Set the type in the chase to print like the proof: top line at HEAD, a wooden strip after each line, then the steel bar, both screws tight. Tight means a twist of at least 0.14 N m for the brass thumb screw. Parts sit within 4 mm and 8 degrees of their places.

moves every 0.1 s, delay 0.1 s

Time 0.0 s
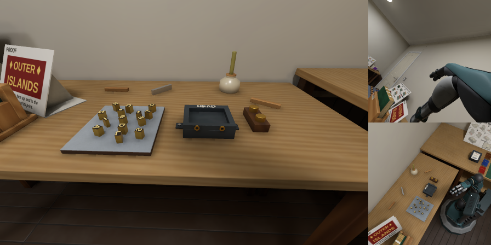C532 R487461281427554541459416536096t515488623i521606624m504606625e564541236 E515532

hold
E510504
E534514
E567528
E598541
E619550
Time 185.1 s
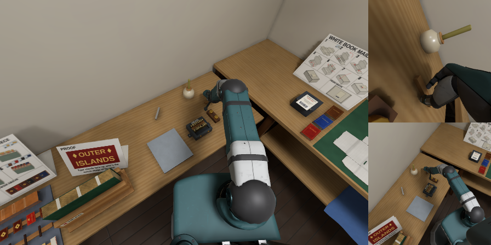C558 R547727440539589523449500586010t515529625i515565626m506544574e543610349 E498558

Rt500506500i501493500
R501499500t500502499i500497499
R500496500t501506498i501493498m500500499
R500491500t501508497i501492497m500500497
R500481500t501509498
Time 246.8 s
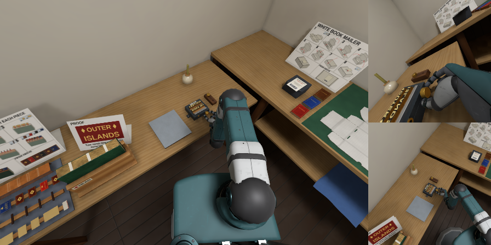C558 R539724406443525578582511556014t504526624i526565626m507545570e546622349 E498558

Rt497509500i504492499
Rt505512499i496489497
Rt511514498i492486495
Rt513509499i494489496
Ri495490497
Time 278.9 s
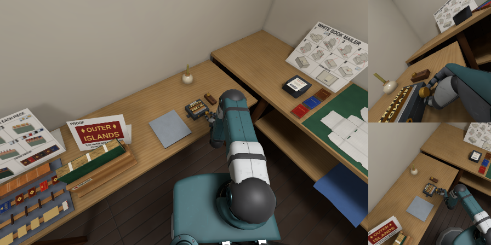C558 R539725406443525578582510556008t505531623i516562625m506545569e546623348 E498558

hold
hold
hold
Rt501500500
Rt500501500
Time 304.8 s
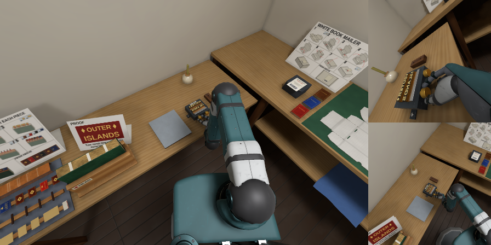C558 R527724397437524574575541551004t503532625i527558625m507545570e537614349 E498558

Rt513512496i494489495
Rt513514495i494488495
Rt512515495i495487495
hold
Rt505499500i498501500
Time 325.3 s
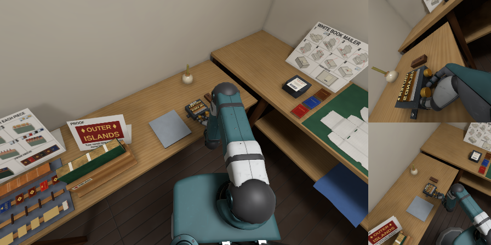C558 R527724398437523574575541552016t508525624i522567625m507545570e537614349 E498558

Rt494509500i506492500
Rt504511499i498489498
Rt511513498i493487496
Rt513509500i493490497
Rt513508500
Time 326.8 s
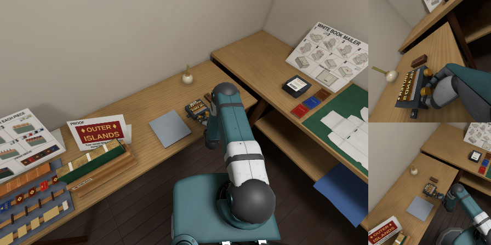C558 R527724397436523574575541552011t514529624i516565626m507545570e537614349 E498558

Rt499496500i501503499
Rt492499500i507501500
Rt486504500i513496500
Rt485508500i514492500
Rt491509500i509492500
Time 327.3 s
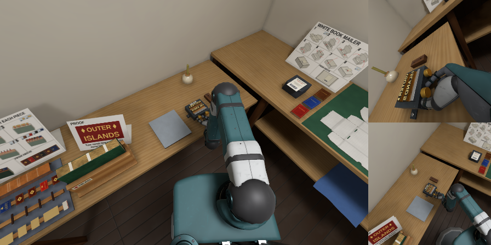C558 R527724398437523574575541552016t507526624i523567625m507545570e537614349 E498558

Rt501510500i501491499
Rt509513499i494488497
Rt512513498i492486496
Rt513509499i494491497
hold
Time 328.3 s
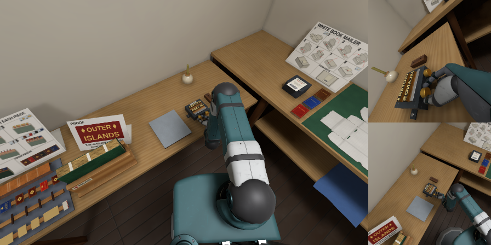C558 R527724398437523574575541552007t508531625i522561626m507545570e537614349 E498558

Ri496487495
hold
Rt504498500i497501500
Rt503495500i499504500
Rt501495500
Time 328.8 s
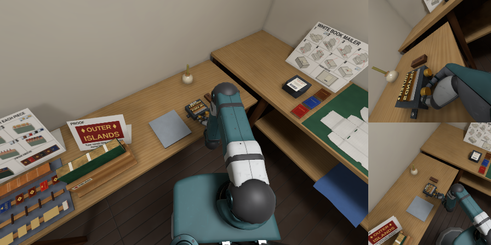C558 R527724398436523574575541552011t514529624i515565626m507545570e537614349 E498558

Rt496498500i505502499
Rt488502500i511499500
R500500500t484506500i514494500
Rt487508500i512492500
Rt496509500i504491499
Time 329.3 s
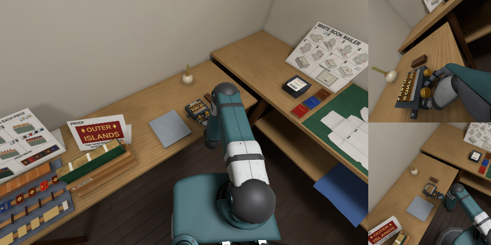C558 R527724398437523574575541552013t504527624i526566626m507545570e537614349 E498558

Rt506512500i496489498
Rt511514498i492487496
Rt513509499
Ri494491497
Rt513509498i494491496
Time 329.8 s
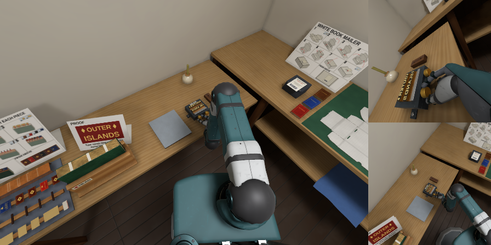C558 R527724398437523574575541552003t501534625i528558625m507545570e537614349 E498558

Rt513510498i494491496
Rt513511497i494490495
Rt512511496i494489495
Rt512513496i494488495
Rt511514495
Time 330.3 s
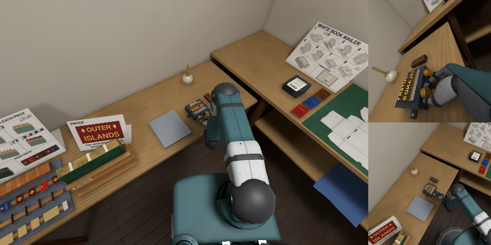C558 R527724398437523574575541552008t508531624i522562626m507545570e537614349 E498558

Rt510514495
Rt505499500i498500500
Rt504496500i498503499
Rt502495500i498504499
Rt498497500i502503500
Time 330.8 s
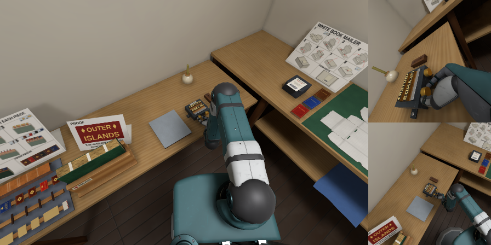C558 R527724398436523574575541552013t515528624i516566626m507545570e537614349 E498558

Rt491500500i509500500
Rt486505500i514495500
Rt485508500i513492500
Rt492509500i507492500
Rt502511500i499490499
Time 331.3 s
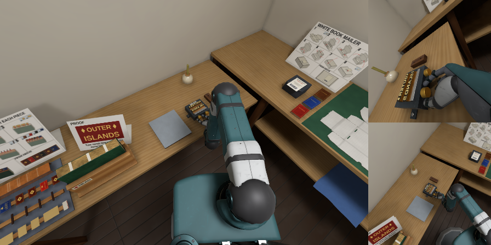C558 R527724398437524574575541552011t501529624i529564625m507545570e537614349 E498558

Rt510513499i493487497
Rt512513498i492487496
Rt513508499i494491496
Ri494491496
Rt513509498
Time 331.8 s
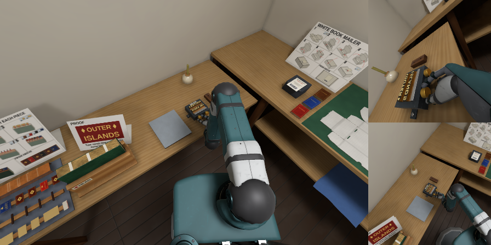C558 R527724398437523574575541552003t501534625i528558626m507545570e537614349 E498558

Rt513511497i494490495
Rt513511497i494490495
Rt513512496i494489495
Rt512513496i495488495
Rt511514496i496487495
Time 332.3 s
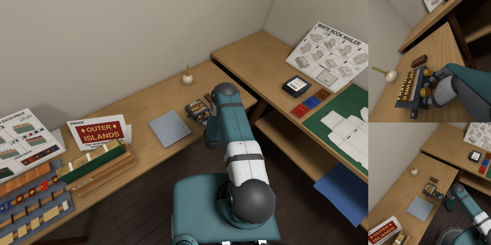C558 R527724398437523574575541552008t507531624i522563626m507545570e537614349 E498558

Rt510514496
Rt503497500i498501500
Rt502495500i500504500
Rt500495500i502503500
Rt495499500i506501500
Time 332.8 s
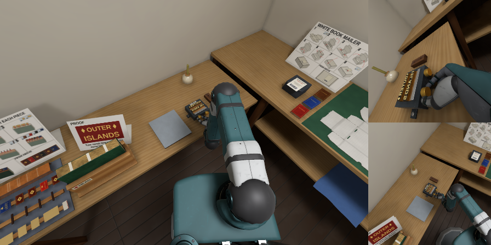C558 R527724398436523574575541552015t512526624i517567626m507545570e537614349 E498558

Rt489503500i510497500
Rt487507500i512493500
Rt491508500i508492499
Rt499509500i501491499
Rt508512499i495489497
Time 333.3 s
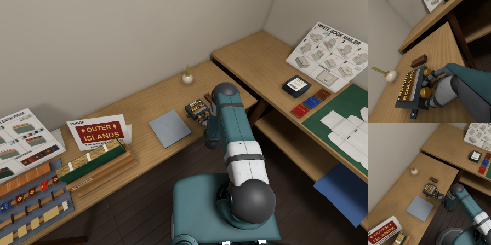C558 R527724398437524574575541552008t499531624i531561626m507545570e537614349 E498558

Rt512513498i493487496
Rt513509500i494490497
hold
Rt511508499i495491496
hold
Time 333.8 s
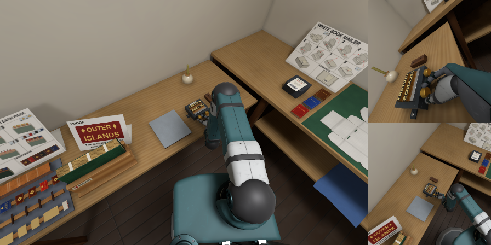C558 R527724397437523574575541552004t503533625i528558626m507545570e537614349 E498558

Rt510510498i495490496
R500500501
Ri495490496
Rt511511498
Ri496490496
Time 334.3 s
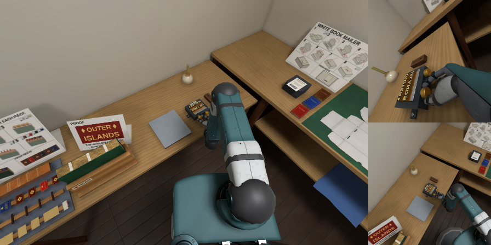C558 R527724398437523574575541552005t504532625i526559626m507545570e537614349 E498558

Rt507513497i497489496
Rt502507499i500495498
Rt497500499i503502499
Rt497496500i503504500
Rt500495500i499505500
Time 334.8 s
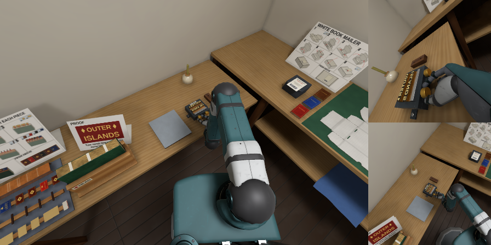C558 R527724398437523574575541552006t503532624i528561625m507545570e537614349 E498558

Rt506494500i494506500
Rt510495500i490505500
Rt510496500i490503500
Rt500501500i500500501m500500501
Rt503499500i497501500m499499504
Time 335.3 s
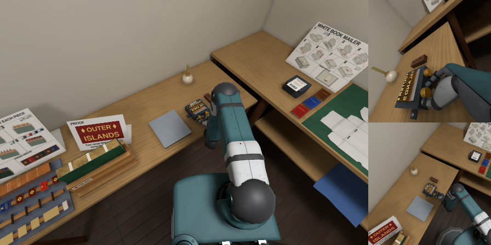C558 R527724398437523574575541552016t511525624i519568625m507545570e537614349 E498558

Rt504499500i497501500
Rt505507500i496496500
Rt502506500
Rt500502500i499494500
Rt500499500i500495500
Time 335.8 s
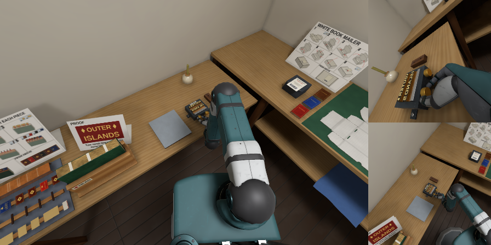C558 R527724398437524574575541552012t515528625i515566626m506544574e537614349 E498558

Rt501507498i501493498m500500499
Rt501514496i502489496m500500497
Rt501518495i502486495
Rm500500497
Rt501516496m500500497
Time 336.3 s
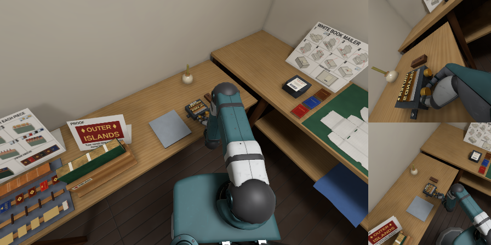C558 R527724398437523574575541552011t515528624i515564625m506544571e537614349 E498558

Rm500500497
Rm500500497
hold
Rm500500497
hold
Rm500500497
hold
Rm500501498
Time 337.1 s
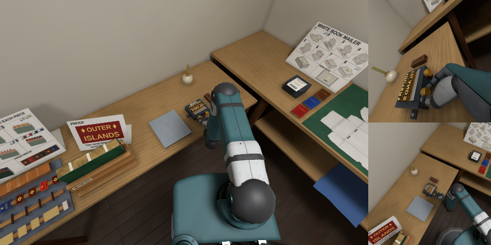C558 R527724398437523574575541552011t515529625i515564625m506544565e537614349 E498558

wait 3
Rt501508498i501493498m500500501
Rt500496500i500504500m500500502
Rt498495500i501505500m500500503
Rt493497500i507502500m500500503
Rt487502500i512498500
Rt486507500i514494500m500500502
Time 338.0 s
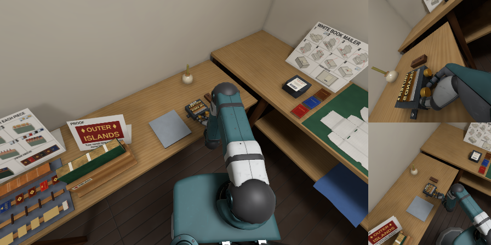C558 R527724398437524574575541552017t512525625i518568625m506545566e537614349 E498558

Rt491508500i509493500
Rt500510500i501491499m500500502
Rt508513499i494487497
Rt512515498i492485495
Rt514510499i494489496
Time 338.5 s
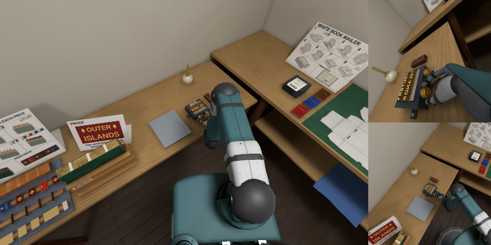C558 R527724398437524574575541552003t501534625i529557625m506545569e537614349 E498558

hold
Rt514510498i494489496
Rt512511497i493489495m500500501
Rt513513496i493489495
Rt513514496i494488495
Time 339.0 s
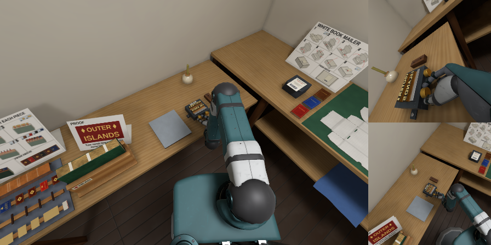C558 R527724398437523574575541552007t506531625i524560626m506545570e537614349 E498558

Rt512515495i495487494
Rt511516495
Rt510516495i498485495
Rt503498500i497500500
Rt502495500i498503500
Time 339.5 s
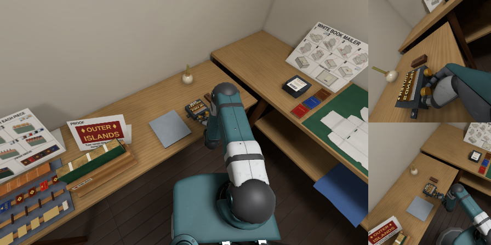C558 R527724398436523574575541552010t513530624i516565626m506545570e537614349 E498558

Rt501495500i500503499
Rt496497500i504502499
Rt490501500i510499500
Rt486505500i513495500
Rt488507500i512493500
